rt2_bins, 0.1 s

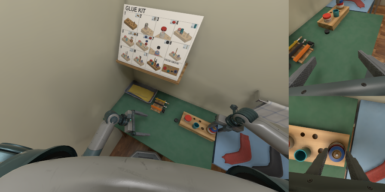R 394 -471 94, 10 -4 -99, -39 -92 0, 54. L 364 14 119, 15 -75 -65, -98 -19 0, 127. Base. Head 6 54. Camera 125 5 800, 58 6 -81, 10 -100 0

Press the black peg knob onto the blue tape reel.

0 129 128 134 128 128 128 148 128 128 128 128 128 128 2 128 128 128 128 128
